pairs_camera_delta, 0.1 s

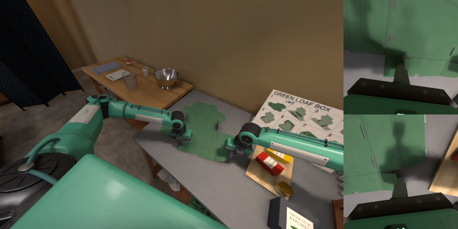R 321 224 630, -3 70 72, 94 26 -21, 0. L 78 180 704, 25 74 63, 92 3 -40, 0. Base. Head 24 45. Camera 646, 0 -71 -71

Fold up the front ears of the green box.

R: position x=-19 y=-16 z=-8 rotation rx=+2.0 ry=-4.6 rz=+3.9 | L: position x=+0 y=+6 z=+5 rotation rx=-0.2 ry=+0.1 rz=-0.1 | base forward=+0 left=+0 turn_left=+0.0
